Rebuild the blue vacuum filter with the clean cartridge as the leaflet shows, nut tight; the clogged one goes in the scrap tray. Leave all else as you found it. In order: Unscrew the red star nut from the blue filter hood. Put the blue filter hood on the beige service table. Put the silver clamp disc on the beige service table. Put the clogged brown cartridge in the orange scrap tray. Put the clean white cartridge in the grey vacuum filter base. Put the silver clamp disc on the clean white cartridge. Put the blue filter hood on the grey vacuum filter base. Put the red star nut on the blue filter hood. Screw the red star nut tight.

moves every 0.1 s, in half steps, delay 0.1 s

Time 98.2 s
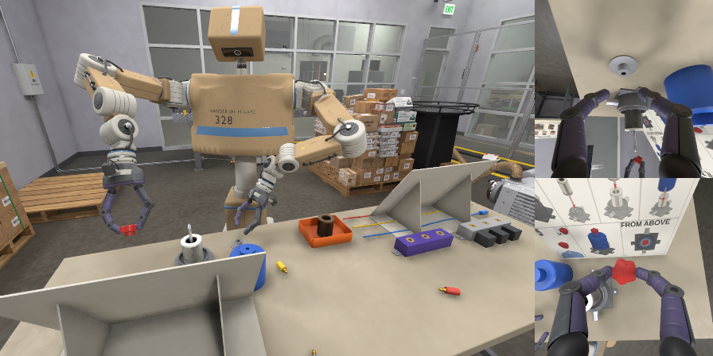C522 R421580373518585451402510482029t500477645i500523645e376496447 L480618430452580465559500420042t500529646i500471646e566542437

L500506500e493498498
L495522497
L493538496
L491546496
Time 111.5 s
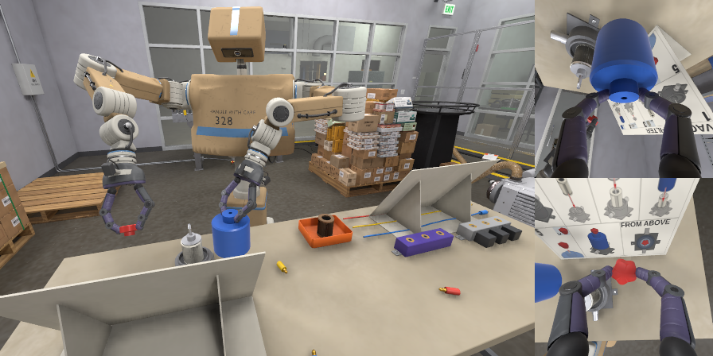C522 R421580373518585451402510482029t500477645i500523645e376496447 L474578392459580457573500431036t500527645i500474646e556512430

L418418520500518498500
L417438521500516500500
L417460521500516502500
L424480519500516502500
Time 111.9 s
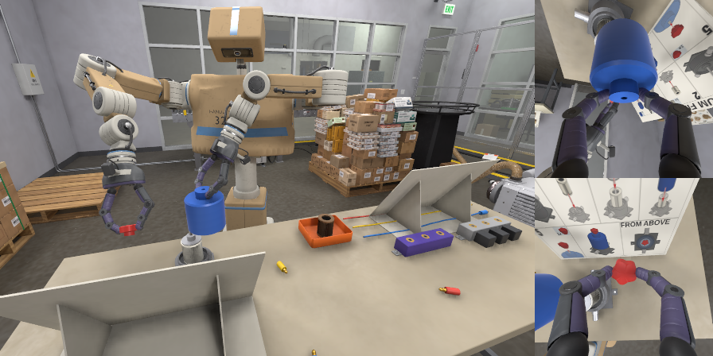C522 R420580373518585451402510482029t500477645i500523645e376496447 L456565396454581462564500423036t500527645i500474646e541504430

L444494516500512500500
L467500510498508500500
L489498507
hold
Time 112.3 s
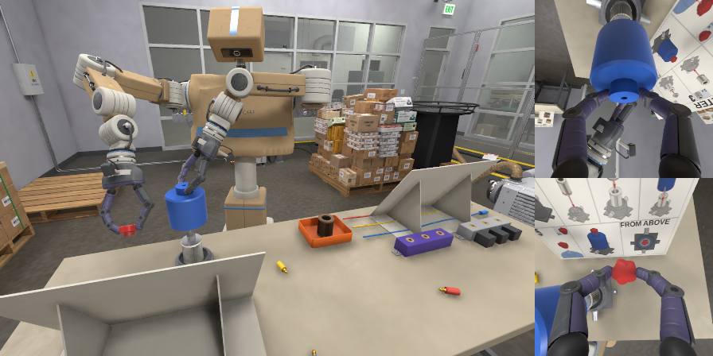C522 R420580373518585451402510482029t500477645i500523645e376496447 L447565398452581465559500419036t500527645i500474646e534504431

L503496503
hold
L501506504
L503520503e500512498
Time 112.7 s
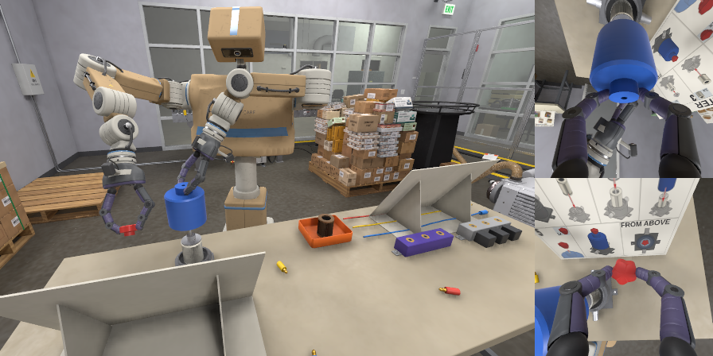C522 R420580373518585451402510482029t500477645i500523645e376496447 L447566398452580465559500419036t500527645i500474646e534505431

L503542503e501524498
L505562503e499538496
L503576503
L503576503
